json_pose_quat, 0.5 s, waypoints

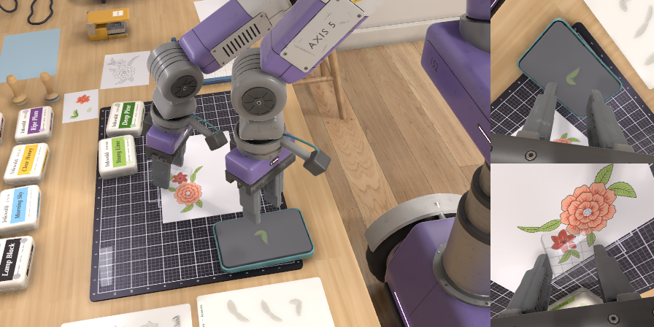R 659 -47 786, 18 -10 -98, 48 88 0, 50. L 517 131 853, 1 0 -100, 79 61 1, 36. Camera 599 700 1487, -8 -72 -69, -99 15 -5
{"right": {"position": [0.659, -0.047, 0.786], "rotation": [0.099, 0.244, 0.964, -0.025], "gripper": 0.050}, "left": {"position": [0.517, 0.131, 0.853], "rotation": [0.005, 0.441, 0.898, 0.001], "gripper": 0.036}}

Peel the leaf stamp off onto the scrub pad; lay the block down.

{"right": {"position": [0.660, -0.047, 0.780], "gripper": 0.040}, "left": {"position": [0.517, 0.131, 0.882], "rotation": [0.003, 0.441, 0.897, 0.000]}}
